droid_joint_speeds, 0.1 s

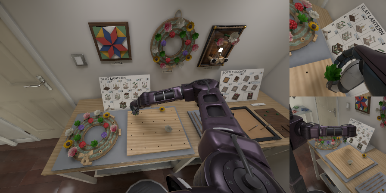R joints 81 51 -108 105 42 -45 63, 524 -159 169, 0 0 -100, 96 26 0, 39, tips 13 14 104, 20 65 105, 5 65 105, -9 35 49, -18 34 44. Torso joints 784. Base. Head -26 44. Camera 125 -39 709, 65 -31 -70, -44 -90 0

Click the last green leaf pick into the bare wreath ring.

[-0.09, -0.71, 0.17, -0.50, 0.09, -0.21, 0.11, 0.71, 0.000, 0.000, 0.000, 0.000, 0.000, 0.000, 0.000, 0.000, 0.000, 0.000, 0.000, 0.000, 0.000, 0.000, 0.000, -0.001, 0.000, 0.000, 0.00, 0.00, 0.00]
